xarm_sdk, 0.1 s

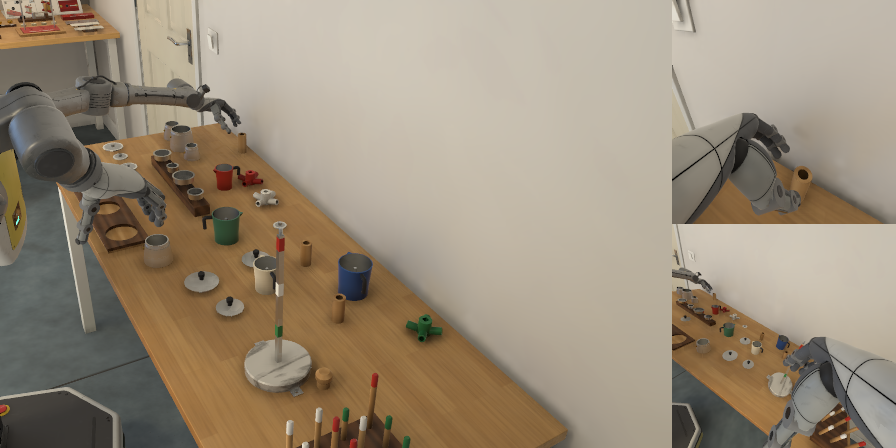R 362 -461 476, -11 24 -97, 90 43 0, 104, tips 9 -10 133, 25 112 135, 7 113 135, -11 113 131. L 729 791 99, 56 -31 -76, -48 -87 0, 56, tips 13 -14 134, 26 -87 136, 7 -87 135, -11 -43 72. Base. Camera 419 -1446 1059, 27 81 -52, 96 -28 6
right.set_servo_cartesian([361.8, -461.2, 476.3, 180.0, -15.2, 115.3])
right.set_gripper_position(850)
right.move_thumb(8.8, -10.0, 133.1)
right.move_index(24.9, 112.3, 134.9)
right.move_middle(6.5, 112.7, 135.3)
right.move_ring(-11.4, 113.1, 131.3)
left.set_servo_cartesian([728.9, 790.9, 98.6, 179.8, -40.2, -28.8])
left.set_gripper_position(459)
left.move_thumb(12.6, -14.4, 134.1)
left.move_index(25.6, -86.6, 135.5)
left.move_middle(7.1, -86.6, 135.1)
left.move_ring(-11.1, -43.4, 71.5)
base.move(0.0, 0.0, 0.0)

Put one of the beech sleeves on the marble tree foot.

right.set_servo_cartesian([363.1, -461.2, 475.9, 180.0, -15.3, 115.3])
left.set_servo_cartesian([746.4, 784.2, 75.8, 180.3, -40.3, -29.2])
left.set_gripper_position(382)
left.move_thumb(13.6, -19.0, 134.1)
left.move_index(25.6, -81.9, 135.5)
left.move_middle(6.3, -82.0, 135.1)
left.move_ring(-11.1, -43.3, 70.8)
base.move(-0.1, 0.0, 0.0)
